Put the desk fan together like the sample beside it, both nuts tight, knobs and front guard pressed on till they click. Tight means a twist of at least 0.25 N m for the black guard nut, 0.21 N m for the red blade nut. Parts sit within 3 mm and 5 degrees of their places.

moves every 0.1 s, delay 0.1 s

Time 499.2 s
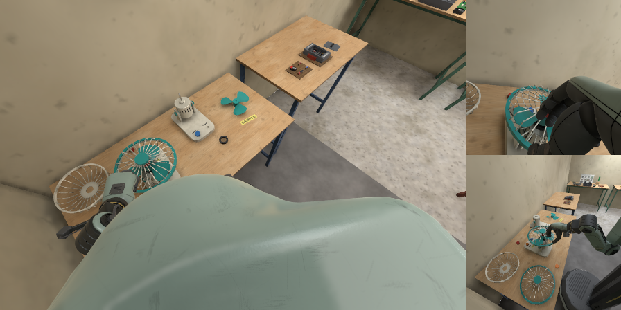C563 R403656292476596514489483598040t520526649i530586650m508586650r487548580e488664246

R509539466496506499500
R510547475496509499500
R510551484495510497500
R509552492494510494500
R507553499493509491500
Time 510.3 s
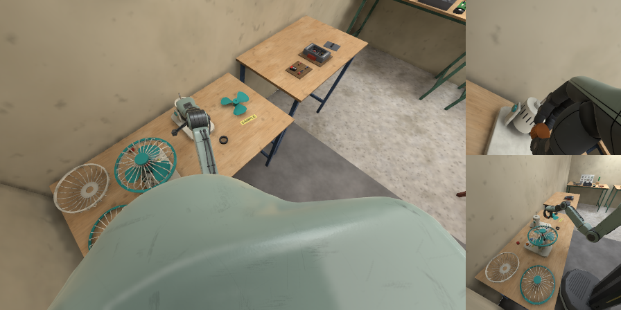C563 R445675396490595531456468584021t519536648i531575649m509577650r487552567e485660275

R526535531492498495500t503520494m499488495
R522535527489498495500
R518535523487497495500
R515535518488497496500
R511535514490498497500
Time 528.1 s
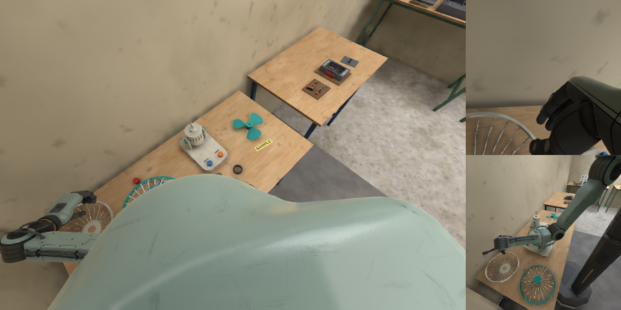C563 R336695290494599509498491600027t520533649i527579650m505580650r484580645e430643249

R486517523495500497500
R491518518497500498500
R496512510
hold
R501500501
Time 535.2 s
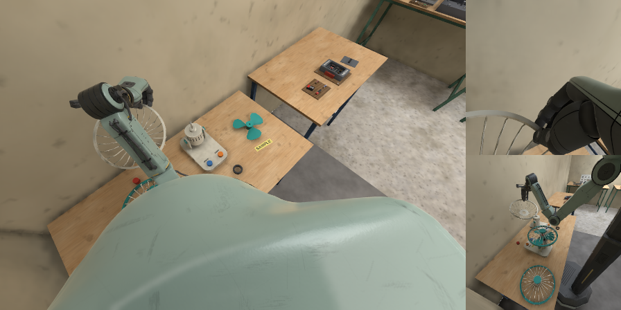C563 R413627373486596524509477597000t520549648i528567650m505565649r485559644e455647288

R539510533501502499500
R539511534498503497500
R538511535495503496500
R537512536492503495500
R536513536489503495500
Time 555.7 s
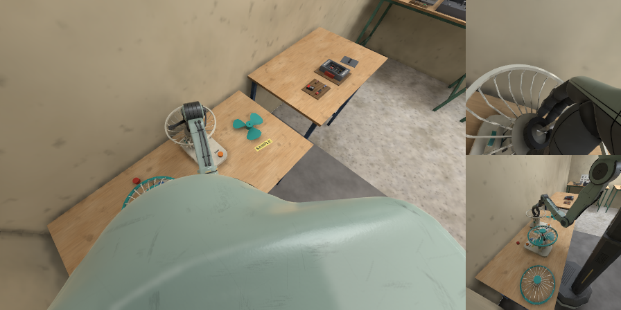C563 R446684387501600500456500590057t519518648i530595650m508594650r487548579e483657284

R500500501499464501500
R501500501499463501500
R501500500499463500500
R500500500499462500500
R500499501499462500500
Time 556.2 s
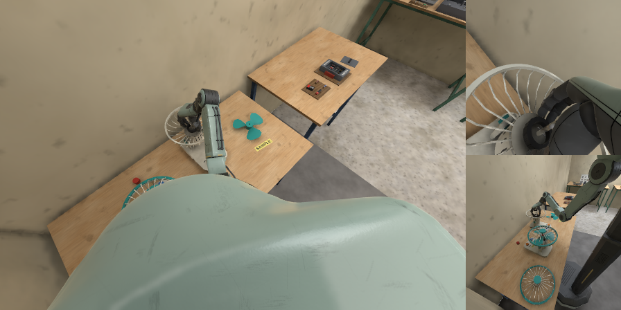C563 R446684387500600501409500541057t519518648i530595650m508594650r487548580e486650297

R500499501499463500500
R500500500499463500500
R500500500499462500500
R500499500499470500500
R500498500500485500500
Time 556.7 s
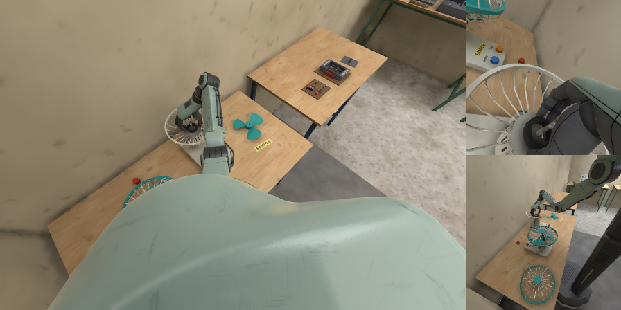C563 R446685388500600500405500469057t519518648i530595650m508594650r487548580e484635317

R500499499500496500500
hold
hold
Rt500503500i500497500m500497500
Rt500507500i500493500m500493500
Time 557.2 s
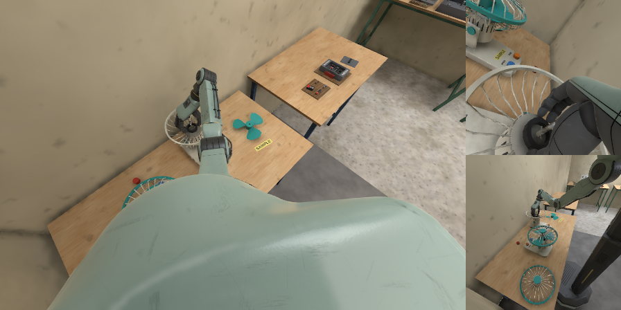C563 R446684388500600500410500457057t519518648i530595650m508594650r487548580e483631321

R501500500500501499500t500510500i500490500m500490500
R501500500500504500500t500504500i500494500m500495500
R500500499500510500500i500498499m500498499
R501500500500517500500t501510498i499495498m500496498r500500497
R501501500500526500500t502518497i499492498m500492497r500500496
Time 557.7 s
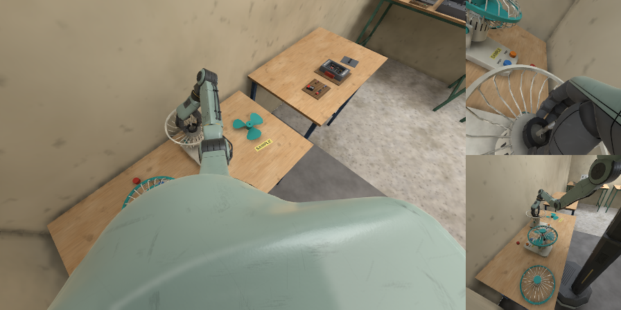C563 R446684388500600500407500464048t519522649i531589650m508589650r487548580e484633319

R500500499500535500500t503519496i499491498m500491497
R500500499500539500500i499489499m500490498r500500496
R500500499500540500500
R500500499500540500500r500500497
R500500499501539500500m500490497r500501497
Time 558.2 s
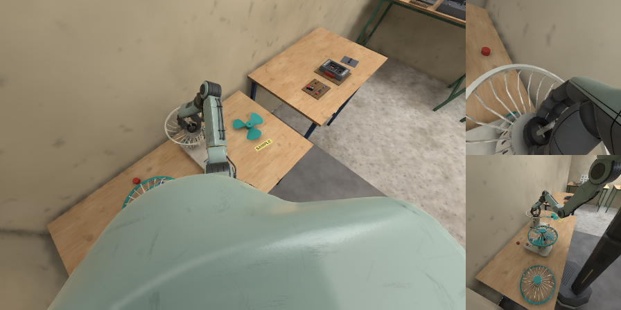C563 R447684387500600499404501527046t519524648i531589650m508589650r487548574e486647302

R500500499501537500500
R500500499500536500500t503518497r500501497
R500500499500536499500
R500500499500535499500r500501497
R499500499500534499500
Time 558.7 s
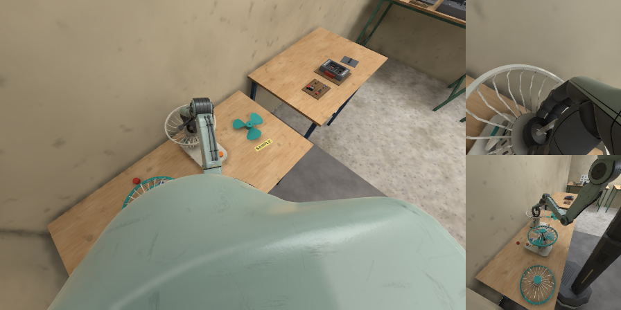C563 R447684387499600499446500584046t519524648i531588650m508588650r487550570e484656285

R499500499500534499500
R499500499500534499500r500502499
R499500499500534499500
R499500499500535499500
R499500499500536499500
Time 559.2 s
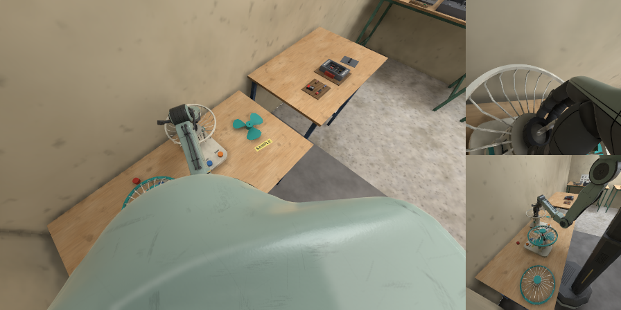C563 R446684387499600500509500600046t519524648i531588650m508588650r487552567e478657281

R499500499499537499500
R499500500499538499500
R499500500499538498500
R499500499499525498500
R499500500499510499500
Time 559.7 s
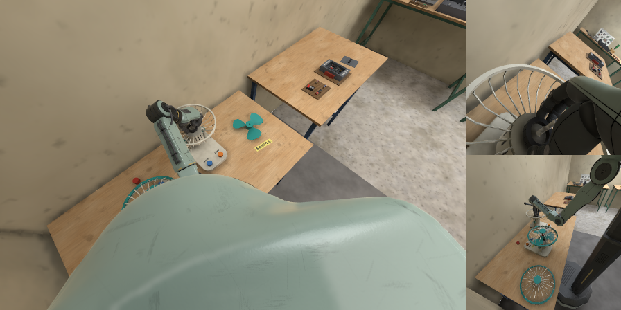C563 R446685387499600501572500570046t520523649i531588650m508588650r487552567e468651290

hold
hold
Rt503516497i499491498m500492498
R499500499500499500500t501507499i499496499m500497499
R499500499500498500500t499500500i500501500m500501500
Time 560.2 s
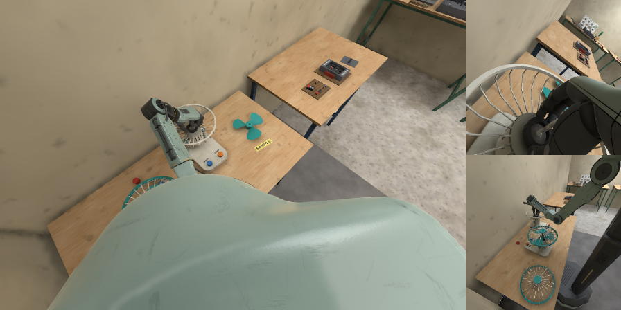C563 R446685387500600500578500563046t520523649i531588650m508588650r487552567e466649292

R499500500500497500500t500499500
R500500500500495500500t500499500
R500500500500490500500t500499500i500501500m500501500
R500500500500479500500t500498500i500502500m500502500
R500500500500469500500t500494500i500506500m500505500r500499502
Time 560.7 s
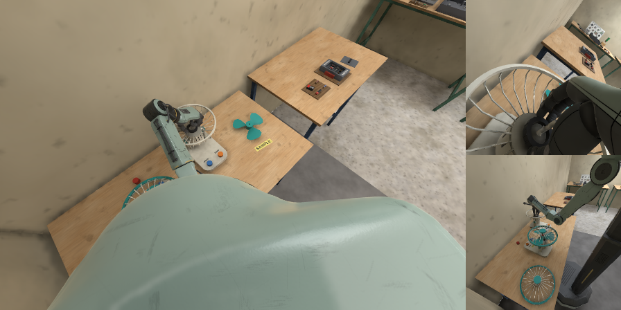C563 R446685387500600500571500570050t520522649i531591650m508590650r487552567e468651290

R501500499500465500500t500495500m500505500r500497507
R501500499500464500500t500498500i500502500m500502500r500497508
R501500500500464500500r500498508
R501500500500465501500r500499506
R501500500500466501500
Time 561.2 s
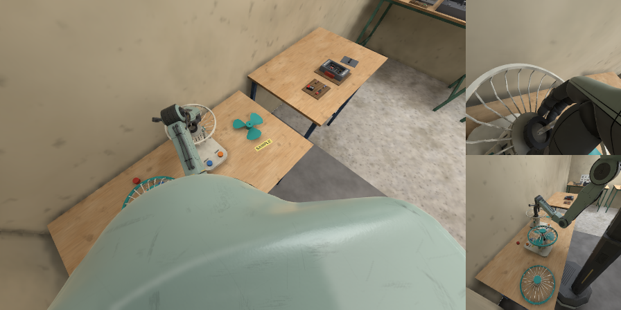C563 R446685387501600500514500599059t519517649i531595650m508595650r487549575e477656282

R500499500500466501500r500500502
R500500500500466501500
R501500501500465501500
R501500501500465501500
R500500501500465500500
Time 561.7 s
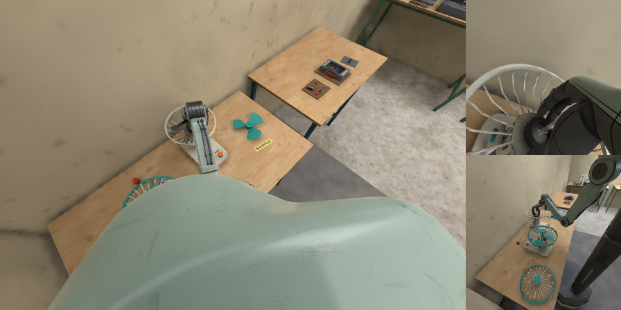C563 R446685387500600500450500586058t519517649i531595650m508595650r487548579e484656285

R500500500499464500500
R500500500499463501500
R501500501499464501500
R501500501499464500500
R500500500499464500500
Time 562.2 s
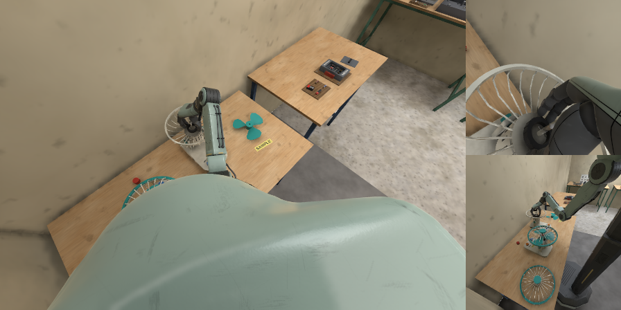C563 R447685387500600501406500534058t519517649i531595650m508595650r487548579e486649299

R500499500499464500500
R500499500499464500500
R500499500500464500500
R500499500500475500500
R499499500500490500500
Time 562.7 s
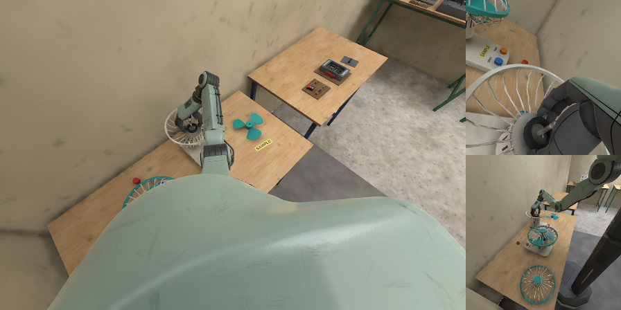C563 R447685387500600500406500466058t519517649i531595650m508595650r487548579e484634318

hold
hold
R501500500t500501500i499499500m500499500
R501501500500501499500t500504500i499495500m500496500
Rt500508500i500492500m500492500
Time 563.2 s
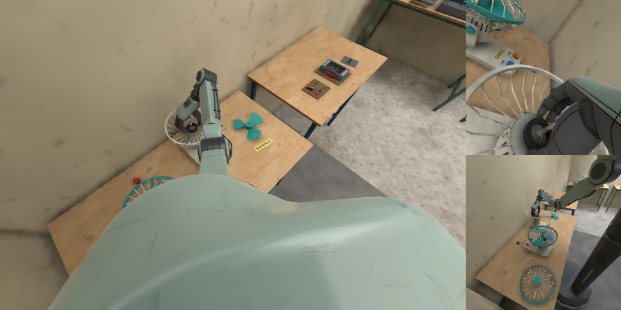C563 R446684387500600500409500458058t519518649i531595650m508595650r487548579e483631320

R500500500500503500500t500510500m500494500
R500500500500509500500t500504500i500498500m500500499
R501500500500517500500i499497499m500498499
R500500500500527500500t501510498i499493498m500493498r500500497
R500500499500536500500t502517497i499489498m500489498
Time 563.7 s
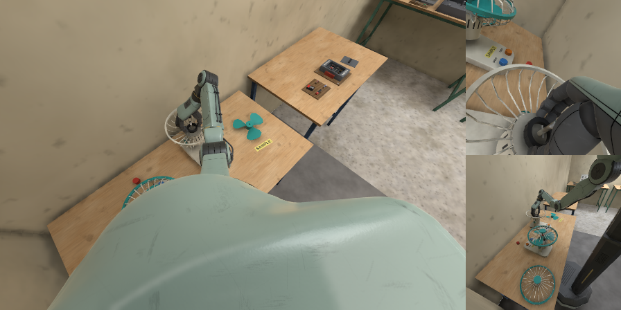C563 R447685387501600500404501471049t519523649i531590651m508591650r487548579e484635316

R501500499500539500500t502518496i499489498r500500496
R501500499500539500500t502519496i499488498m500489497r500500497
R501500499500539500500r500500497
R500500499500539500500r500500497
R500500499501538500500t503518497i498488498r500501497
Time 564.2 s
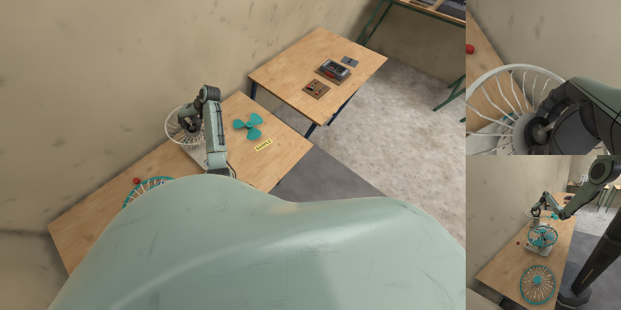C563 R447685387500600499409501542046t519524648i532588650m509590650r487549574e486650297

R501500499501537500500
R501500499500535499500m499489497r500501497
R500500499500534499500
R500500499500535499500r500501497
R501500499500535499500
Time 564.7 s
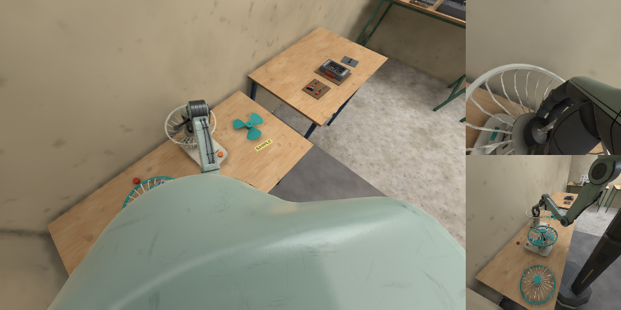C563 R447685387499600499457500591046t519524649i531588650m508590650r487550570e483657283

R501500499500534499500
R500500499500534499500r500501499
R500500499500535499500
R500500499499536499500
R500500499499537499500
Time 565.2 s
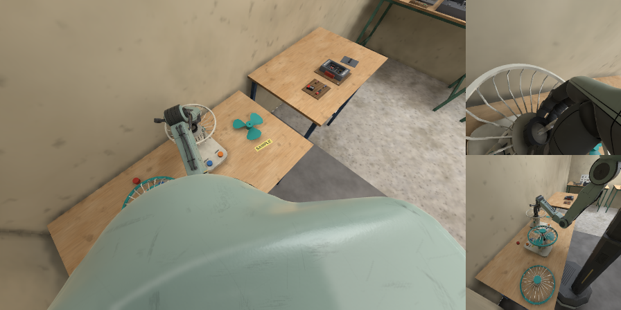C563 R446685387498600500523500597046t520524649i531589650m508589650r487551567e477656282

R500500499499538499500
R500500499500538499500
R500500499500526499500
R500499499499510499500
hold
